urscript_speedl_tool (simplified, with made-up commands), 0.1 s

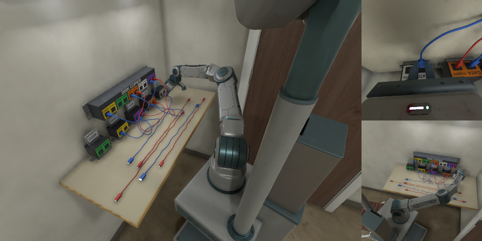R -132 630 1101, -46 86 22, -42 0 -91, 16. Base. Camera 676, -3 62 78, 100 4 0

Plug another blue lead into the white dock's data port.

speedl(in_tool([-0.005, -0.002, 0.003, -0.02, 0.00, -0.02]), a=5)
rq_move(255)
set_base([0.000, 0.000, 0.00])
